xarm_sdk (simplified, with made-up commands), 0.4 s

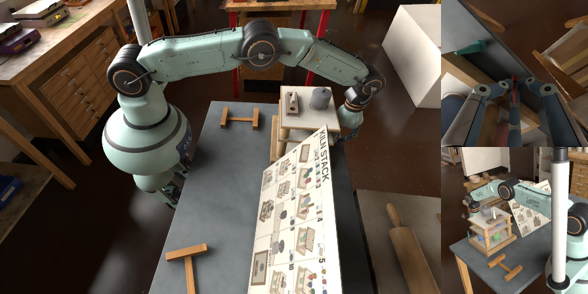R 665 97 34, -4 -2 -100, 28 -96 1, 10, tips 0 -11 147, 12 7 147, -11 7 147. Base. Camera 387 -547 705, -18 62 -76, 98 18 -9
arm.set_servo_cartesian([665.2, 96.8, 33.8, 179.4, 2.8, 16.2])
arm.set_gripper_position(58)
arm.move_thumb(0.0, -11.1, 147.0)
arm.move_index(12.4, 7.3, 146.7)
arm.move_middle(-11.2, 6.6, 146.9)
base.move(0.0, 0.0, 0.0)

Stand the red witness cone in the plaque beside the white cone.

arm.set_servo_cartesian([665.3, 96.7, 31.6, 179.4, 2.8, 16.2])
arm.set_gripper_position(0)
arm.move_thumb(0.0, -6.3, 146.4)
arm.move_index(8.6, 5.0, 145.9)
arm.move_middle(-6.2, 3.4, 146.4)
base.move(0.0, 0.1, 0.0)
